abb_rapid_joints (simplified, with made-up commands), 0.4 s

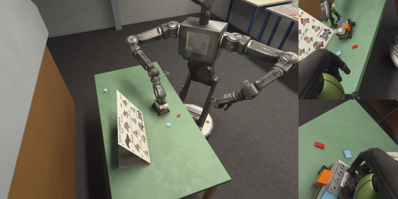R joints 78 46 -110 112 52 -33 26, 419 -93 843, 2 -2 -100, 54 84 -1, 16, tips 17 24 107, 17 67 108, 6 45 63, -10 43 56, -22 42 51. L joints 81 81 -95 109 119 -59 -67, 369 302 941, 0 -1 -100, -12 99 -1, 25, tips 16 -19 124, 15 -74 125, 6 -44 74, -10 -40 66, -22 -39 59. Torso joints 455. Base. Camera 1228 384 1773, -58 -42 -69, -55 84 -5
T_ROB_R: MoveAbsJ [78.2,46.0,-110.0,112.2,52.3,-33.1,26.2], v10, fine, tool0;
T_ROB_R: g_MoveTo 16.2;
T_ROB_R: Set_thumb [16.8,24.4,107.0];
T_ROB_R: Set_index [17.3,66.6,107.7];
T_ROB_R: Set_middle [6.1,44.5,63.0];
T_ROB_R: Set_ring [-10.5,42.6,55.9];
T_ROB_R: Set_little [-21.9,42.2,51.0];
T_ROB_L: MoveAbsJ [81.3,80.5,-94.9,108.7,119.3,-59.0,-67.4], v10, fine, tool0;
T_ROB_L: g_MoveTo 24.9;
T_ROB_L: Set_thumb [15.7,-19.0,123.9];
T_ROB_L: Set_index [15.3,-74.3,124.8];
T_ROB_L: Set_middle [5.8,-43.5,73.9];
T_ROB_L: Set_ring [-9.8,-40.0,65.8];
T_ROB_L: Set_little [-21.6,-39.4,59.4];
Set_torso [454.9];
Set_base [0.0,0.0,0.0];

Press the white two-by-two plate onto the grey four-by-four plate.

T_ROB_R: MoveAbsJ [81.4,46.5,-109.7,114.2,55.5,-35.1,25.8], v60, fine, tool0;
T_ROB_R: g_MoveTo 39.8;
T_ROB_R: Set_thumb [14.1,9.7,114.6];
T_ROB_R: Set_index [14.6,85.6,116.2];
T_ROB_R: Set_middle [6.1,43.8,69.9];
T_ROB_R: Set_ring [-9.9,39.9,60.7];
T_ROB_R: Set_little [-21.4,40.5,55.1];
T_ROB_L: MoveAbsJ [81.3,80.6,-94.9,108.7,119.3,-59.0,-67.5], v10, fine, tool0;
T_ROB_L: g_MoveTo 24.6;
T_ROB_L: Set_thumb [15.6,-18.9,123.9];
T_ROB_L: Set_index [15.3,-73.5,124.8];
T_ROB_L: Set_middle [5.7,-43.9,73.6];
T_ROB_L: Set_ring [-9.9,-39.9,65.8];
T_ROB_L: Set_little [-21.4,-39.5,59.4];
